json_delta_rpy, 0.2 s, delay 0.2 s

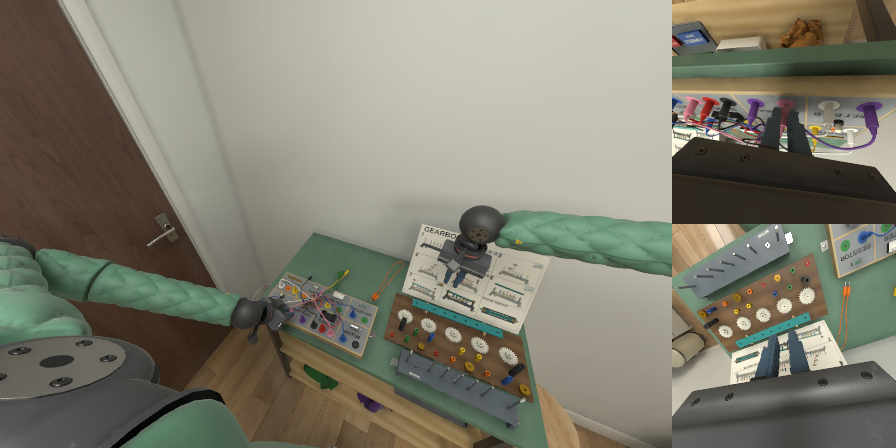R 630 -133 297, 1 0 -100, 23 97 0, 14. L 486 349 55, 56 -25 -79, 40 92 0, 11. Camera 142 34 827, 73 28 -63, 36 -93 0

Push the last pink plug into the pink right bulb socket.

{"right": {"position": {"x": 0.0, "y": -0.1, "z": 0.0}}, "left": {"position": {"x": 0.0, "y": -0.4, "z": -4.4}, "grip": 0.00}}
